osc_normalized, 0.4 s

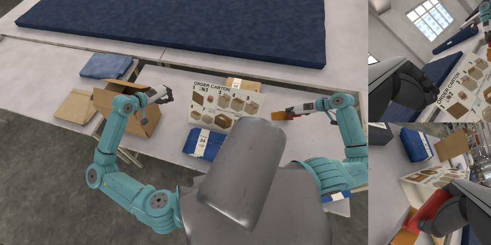R 406 -458 976, 32 -10 -94, 31 95 0, 18, tips 16 31 124, 22 62 125, 5 65 126. L 506 162 1196, 23 -41 -88, -44 77 -47, 0, tips 14 -43 122, 23 -50 125, 4 -50 125. Base. Camera -7 122 1850, 50 0 -87, -19 -98 -11

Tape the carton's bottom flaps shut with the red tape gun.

[0.073, -0.024, 0.038, 0.000, 0.000, 0.000, 0.95, 0.000, 0.000, 0.000, 0.000, 0.000, 0.000, 0.000, 0.000, 0.000, 0.000, 0.000, 0.000, 0.000, 0.000, 0.000, 1.00, 0.000, 0.000, 0.000, 0.000, 0.000, 0.000, 0.000, 0.000, 0.000, 0.000, 0.000, 0.000]
